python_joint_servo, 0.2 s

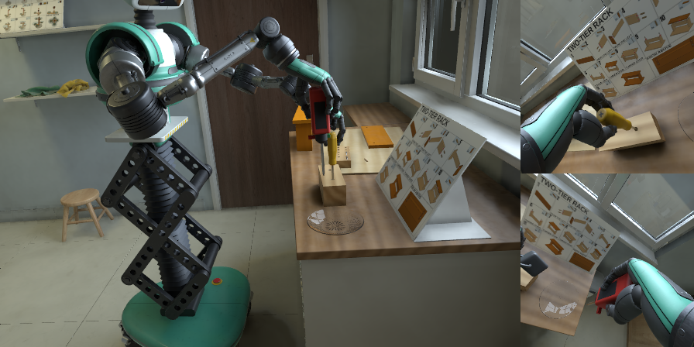R joints 51 61 -32 110 54 -82 37, 532 -300 1082, 3 2 -100, 100 -6 3, 24, tips -3 28 121, 21 57 123, 6 77 125, -13 80 121, -27 72 109. L joints 67 0 -72 68 20 -88 76, 577 -66 935, 3 4 -100, -96 -26 -4, 16, tips 15 -30 124, 24 -64 126, 6 -59 125, -10 -43 56, -22 -42 50. Torso joints 313. Base. Camera 511 -1233 1291, -13 92 -36, 99 11 -9
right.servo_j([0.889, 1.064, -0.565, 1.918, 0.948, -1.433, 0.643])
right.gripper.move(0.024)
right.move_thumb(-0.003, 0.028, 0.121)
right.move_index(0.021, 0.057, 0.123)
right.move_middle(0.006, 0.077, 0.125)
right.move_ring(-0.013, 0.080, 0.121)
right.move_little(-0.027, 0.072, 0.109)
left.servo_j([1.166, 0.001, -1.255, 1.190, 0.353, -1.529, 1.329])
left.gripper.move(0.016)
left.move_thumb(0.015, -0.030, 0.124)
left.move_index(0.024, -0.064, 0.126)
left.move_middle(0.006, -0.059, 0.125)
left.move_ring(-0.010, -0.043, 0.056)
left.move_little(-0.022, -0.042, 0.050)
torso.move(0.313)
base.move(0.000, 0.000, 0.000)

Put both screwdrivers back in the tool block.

right.servo_j([0.891, 1.065, -0.564, 1.920, 0.948, -1.436, 0.644])
right.gripper.move(0.009)
right.move_thumb(0.010, 0.067, 0.105)
right.move_index(0.020, 0.055, 0.122)
right.move_middle(0.004, 0.051, 0.114)
right.move_ring(-0.012, 0.071, 0.120)
right.move_little(-0.017, 0.075, 0.108)
left.servo_j([1.143, -0.002, -1.265, 1.174, 0.336, -1.502, 1.339])
left.gripper.move(0.001)
left.move_thumb(0.022, -0.073, 0.101)
left.move_index(0.019, -0.030, 0.107)
left.move_middle(0.005, -0.045, 0.117)
left.move_ring(-0.011, -0.043, 0.056)
left.move_little(-0.022, -0.041, 0.051)
